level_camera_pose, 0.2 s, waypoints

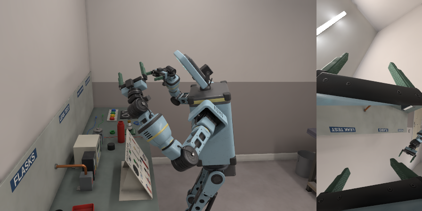R -49 380 1732, -72 7 -69, 69 11 -71, 110. L -126 225 1163, -21 -67 72, -86 48 19, 110. Base. Camera 1776, 1 32 95, 100 -2 0
R488595683428507431569511429110 L469556541479433572414548519110 B500500500

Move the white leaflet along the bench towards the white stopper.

L459557538469426560425557532110
